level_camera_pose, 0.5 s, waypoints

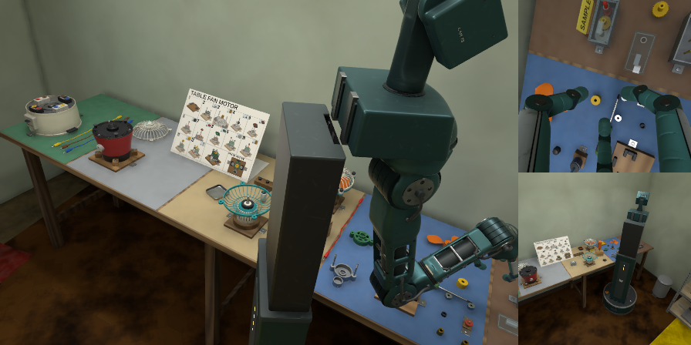R 736 779 748, 37 92 13, -66 36 -66, 52, tips 0 -34 153, 30 17 153, -30 17 153. Base. Camera 1747, 4 56 83, 100 -7 0
R684695437537592513434536434052t500500500i500500500m500500500 B500500500

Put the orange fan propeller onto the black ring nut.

R684694437537592513434536434052m501500500 B533500501
